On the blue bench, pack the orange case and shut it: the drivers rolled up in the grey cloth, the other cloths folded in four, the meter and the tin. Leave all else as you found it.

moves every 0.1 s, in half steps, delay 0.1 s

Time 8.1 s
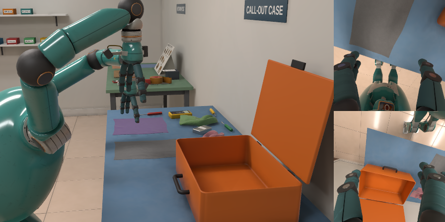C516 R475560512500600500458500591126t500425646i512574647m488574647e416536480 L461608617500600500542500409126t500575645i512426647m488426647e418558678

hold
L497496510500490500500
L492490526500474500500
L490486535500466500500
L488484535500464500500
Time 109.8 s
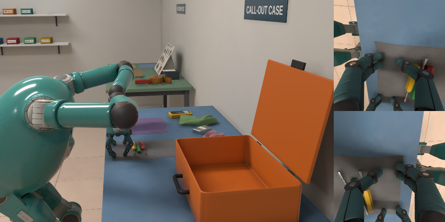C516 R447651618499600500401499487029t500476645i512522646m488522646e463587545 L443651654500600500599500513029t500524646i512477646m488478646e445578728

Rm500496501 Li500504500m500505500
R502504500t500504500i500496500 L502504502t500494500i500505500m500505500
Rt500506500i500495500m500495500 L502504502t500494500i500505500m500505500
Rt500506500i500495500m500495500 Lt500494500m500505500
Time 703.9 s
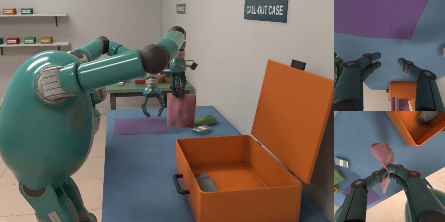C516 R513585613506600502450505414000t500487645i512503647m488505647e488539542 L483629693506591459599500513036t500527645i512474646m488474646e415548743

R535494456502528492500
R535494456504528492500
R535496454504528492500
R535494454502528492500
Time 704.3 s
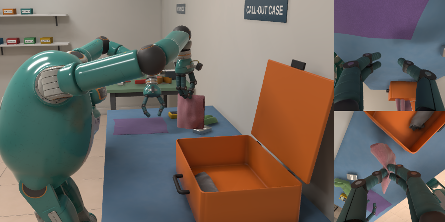C516 R521584603512599503433511427000t500487645i512503647m488504647e487539533 L483629694506591459599500513036t500527645i512474646m488474646e414548743

R535494456502528494500
R537496456504528492500
R539502456504526492500
R541508454506524492500
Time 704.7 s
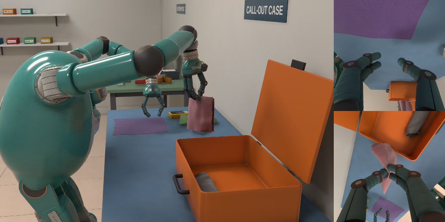C516 R529583593518598503420516443000t500487645i512503647m488504647e485539526 L483629694506591459599500513036t500527645i512474646m488474646e414548743

R545510455509524490500
R543512454509524490500
R543510454506524492500
R543512454506526492500
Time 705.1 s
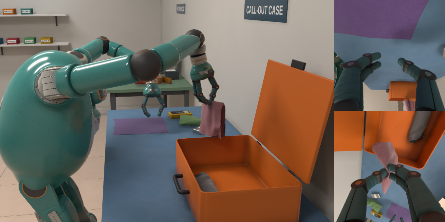C516 R539585583525597504412524460000t500487645i512503647m488504647e483541520 L483629693506591459599500513036t500527645i512474646m488474646e415548743

R543512456509526490500
R545512455509524490500
R543510454506524492500
R541514458506522492500
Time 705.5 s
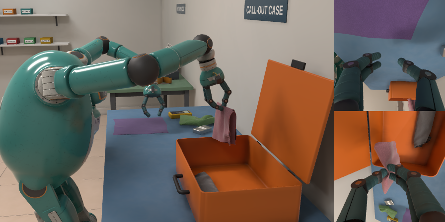C516 R549588573531595505408532478000t500487645i512503647m488504647e482543515 L483629693506591459599500513036t500527645i512474646m488474646e415548743

R532530476505514490500
R521548491502506492500
R514556499500500492500
R514558501500500492500
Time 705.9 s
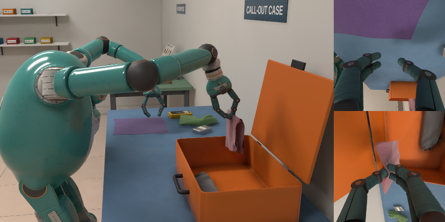C516 R555596568537593504408537488000t500487645i512503647m488504647e481547512 L483629694506591459599500513036t500527645i512474646m488474646e415548743

R514558501500500492500
R514552499500500492500
R508532500
R502510500
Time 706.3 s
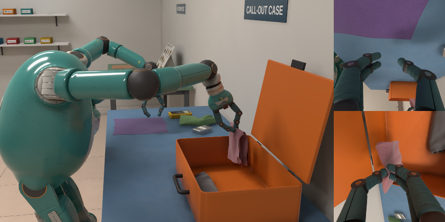C516 R558607568542591505410542488000t500487645i512503647m488504647e481553511 L483629693506591459599500513036t500527645i512474646m488474646e415548743

hold
hold
hold
hold
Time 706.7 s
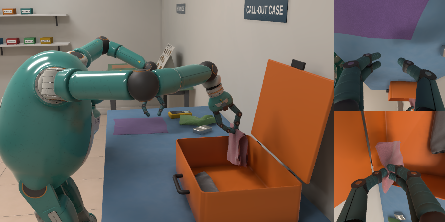C516 R558608569542590505410543488000t500487645i512503647m488504647e481554511 L483629694506591459599500513036t500527645i512474646m488474646e414548743

hold
hold
hold
hold
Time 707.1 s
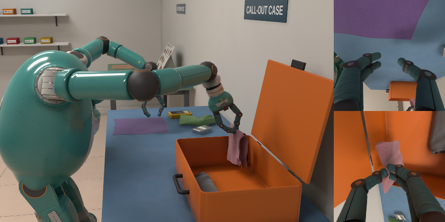C516 R558608568542590505410543488000t500487645i512503647m488504647e481554511 L483629694506591459599500513036t500527645i512474646m488474646e415548743

hold
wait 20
R518512501502500500500
R536524504
R542530505
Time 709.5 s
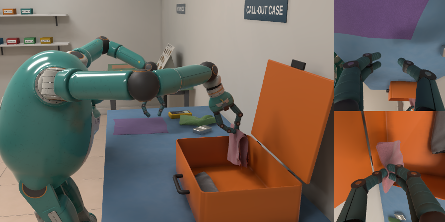C516 R560608569542590506410543488000t500487645i512503647m488504647e482555512 L482629693506591459599500513036t500527645i512474646m488474646e415548743

R542528505
R540528504
R538528504
R522526503
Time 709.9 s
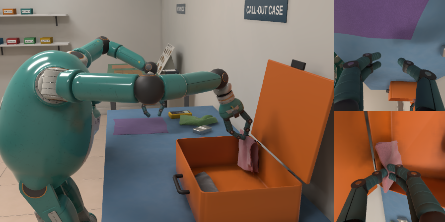C516 R569615570542591506410542488000t500487645i512503647m488504647e485559519 L483629694506591459599500513036t500527645i512474646m488474646e415548743

R504522500500500500500
R496520498
R494520500
R486518499
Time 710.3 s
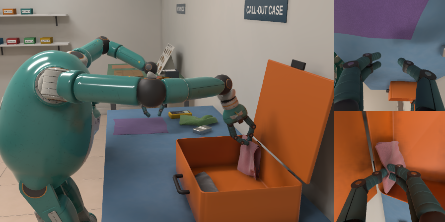C516 R571620570542591506410542488000t500487645i512503647m488504647e486562522 L483629693506591459599500513036t500527645i512474646m488474646e415548743

R478514499
R472510496
R472512496
R476514497
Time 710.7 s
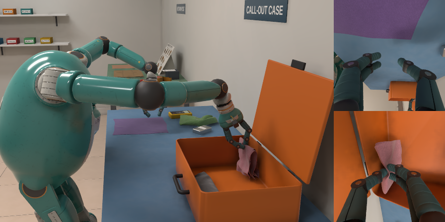C516 R567624570542591506410542488000t500487645i512503647m488504647e485563518 L483629694506591459599500513036t500527645i512474646m488474646e415548743

R478514499
R478514499
R478516499
R478516499
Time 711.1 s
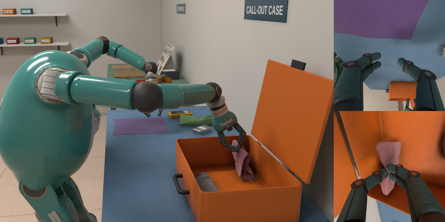C516 R562627569542591506410542488000t500487645i512503647m488504647e483564514 L483629694506591459599500513036t500527645i512474646m488474646e415548743

R478516497
R480518497
R480520499
R480520497
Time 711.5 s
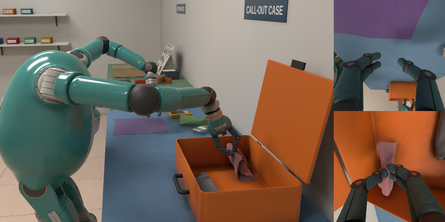C516 R557630569542591506410542488000t500487645i512503647m488504647e482565511 L483629694506591459599500513036t500527645i512474646m488474646e415548743

R480518497
R480520499
R482518499
R490510499
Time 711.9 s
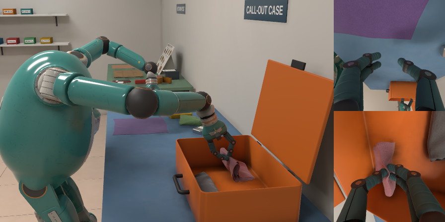C516 R552635568542591506410542488000t500487645i512503647m488504647e480567508 L483629693506591459599500513036t500527645i512474646m488474646e415548743

hold
hold
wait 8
R494508500500500502500
R488514499500500504500
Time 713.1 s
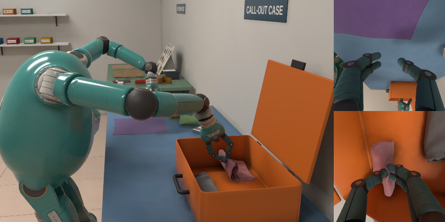C516 R551636568542591506410542488000t500487645i512503647m488504647e480567508 L483629694506591459599500513036t500527645i512474646m488474646e415548743

R484516499500500504500
R486516499500500504500
R486516499498502506500
R486514499
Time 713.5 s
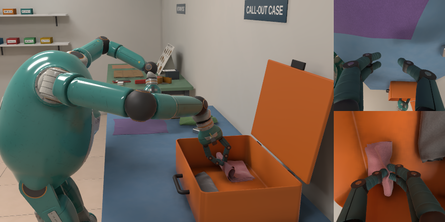C516 R548639568539592506409540488000t500487645i512503647m488504647e479568507 L483629693506591459599500513036t500527645i512474646m488474646e415548743

R488514499500500504500
R488516499500500506500
R488516501500500506500
R488516499500500504500
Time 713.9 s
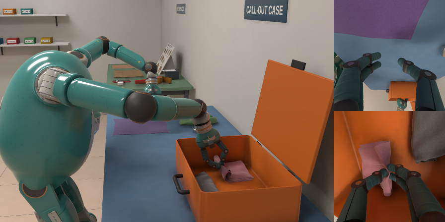C516 R545642568536593505407536488000t500487645i512503647m488504647e479570508 L483629693506591459599500513036t500527645i512474646m488474646e415548743

R492510500
hold
hold
R498500500
R496500500t500515492i500491494m500491494
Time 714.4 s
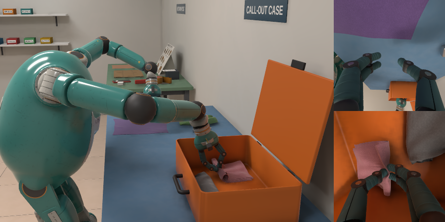C516 R544645568534594505407534488000t500487645i512503647m488504647e479571507 L483629693506591459599500513036t500527645i512474646m488474646e415548743

R494500498t500502497i500507498m500506498
R492498498t500491500i500518500m500517500
R492498500t500488501i500520501m500518501
R492498500t500488501i500516501m500515501
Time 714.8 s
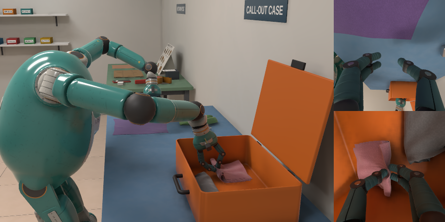C516 R542645567534594505407534488005t500487644i512509645m488510645e479570507 L483629694506591459599500513036t500527645i512474646m488474646e415548743

R490500499t500494501i500507501m500507501
R490498497t500498500i500502500m500502500
R492498498
R492498500t500501500
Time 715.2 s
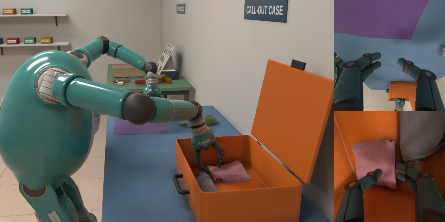C516 R540644567534594505407534488031t500475645i512523647m488523647e478570505 L483629694506591459599500513036t500527645i512474646m488474646e415548743

R492498500
R494498500
R494496500
R494494500
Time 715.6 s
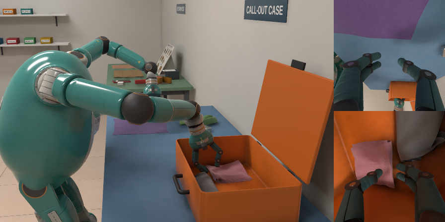C516 R539644567534594505407534488030t500476645i512523647m488523647e477570504 L483629694506591459599500513036t500527645i512474646m488474646e415548743

hold
hold
hold
R500490500500500504500
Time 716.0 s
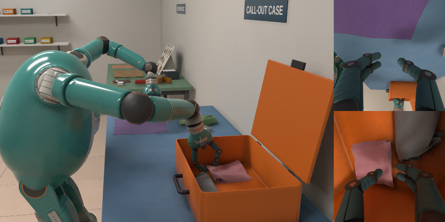C516 R538643567534594505407534488030t500476645i512523647m488523647e477569504 L483629694506591459599500513036t500527645i512474646m488474646e415548743

R500480500498498508500
R502474500498498508500
R500476500500500508500
R500476498500500508500
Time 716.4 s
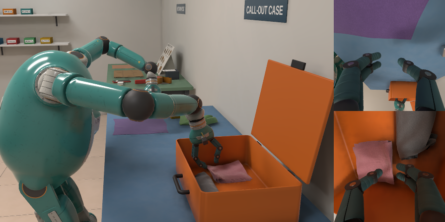C516 R538639567529596504405530487030t500476645i512523647m488523647e478567505 L483629694506591459599500513036t500527645i512474646m488474646e415548743

R502474500500500508500
R508460500498500508500
R516444501497500510500
R522434499499500510500
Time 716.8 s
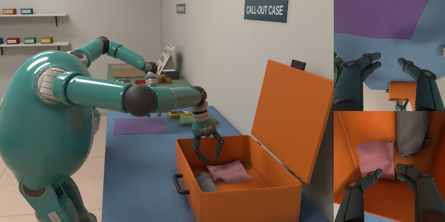C516 R539631567524597503404524487030t500476645i512523647m488523647e479564506 L483629693506591459599500513036t500527645i512474646m488474646e415548743

R522436499499500512500
R520436499499500512500e514466527
R520440501499500510500
R512462501
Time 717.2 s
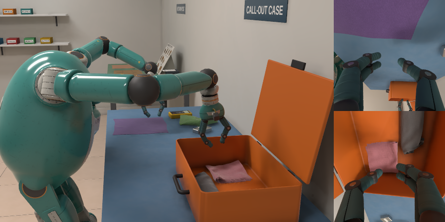C516 R544617566515599502402515487030t500476645i512523647m488523647e482558511 L483629693506591459599500513036t500527645i512474646m488474646e415548743

R504488500
hold
hold
R475492511498500502500t500498500i500502500m500502500 L497488476506500500500t500501500i500499500
R453482523498500506500 L493478451512500501500t500496499i500503499m500503499
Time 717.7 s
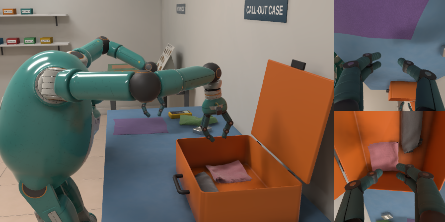C516 R545614567514599502402514487030t500476645i512523647m488523647e483555513 L483629693506591459599500513036t500527645i512474646m488474646e415548743

R444478527500500506500t500498500 L491472443514500503500t500499500i500501500m500501500
R444480525500500506500 L493474444514500503500t500494499i500504499m500504499
R444478527500500506500 L493474444514500503500t500489497i500508498m500509498
R442480529498500506500 L493476445514500503500t500498500i500501500m500502500
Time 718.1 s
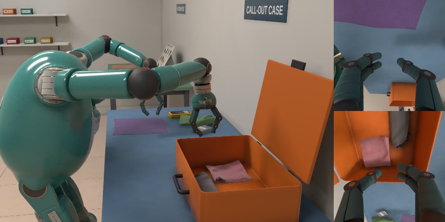C516 R533610572510599501401510487034t500474645i512525647m488525647e482553512 L481623682505595468599500513032t500525645i512475646m488476646e419546742

R438492530498500506500 L491480449514500501500t500504501i500497501m500497501
R434502532500500506500 L491484451512500501500
R432508534 L493486453510500503500i500497501e541488478
R432508536500500504500 L493486453510500503500t500502501
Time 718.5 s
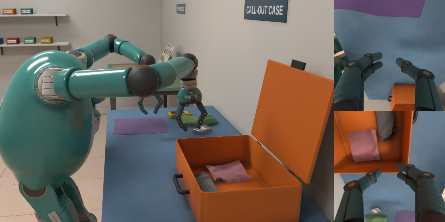C516 R520607578506600500401506487034t500474645i512525647m488525647e481551512 L479619671503597478599500513031t500524645i512476646m488477646e428545738

R432508536500500504500 L491486453512500501500
R432508536500500504500 L489488453512500501500
R434508534500500504500 L491486453510500503500
R434508534500500504500 L491486453510500503500
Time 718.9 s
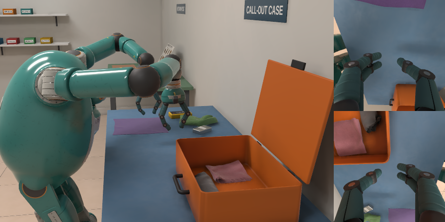C516 R504609586504600500401504487034t500474645i512525647m488525647e482552514 L477616661502599486599499513034t500526646i512475646m488475646e438542732

R432508536500500504500 L491488453510500501500
R432508536500500504500e510496529 L491488453512500501500
R432508534500500504500 L491486455512500503500
R436506532 L493488457510500503500
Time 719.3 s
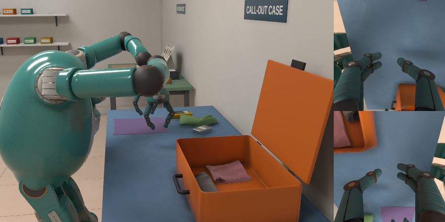C516 R489611594502600500401502487034t500474645i512525647m488525647e485552519 L475613651501600495599499513034t500526646i512475646m488475646e448540723

R461506520 L494494474
R488502507500500502500
L500500500500500500500
hold
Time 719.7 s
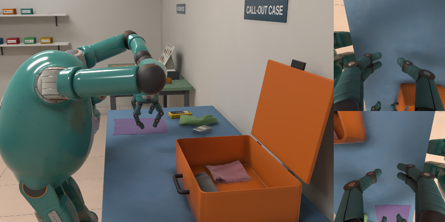C516 R480612598500600499401500487034t500474645i512525647m488525647e486552524 L474611646500600499599500513034t500526646i512475646m488475646e454539717

hold
B500502500
B500504500
B500508500
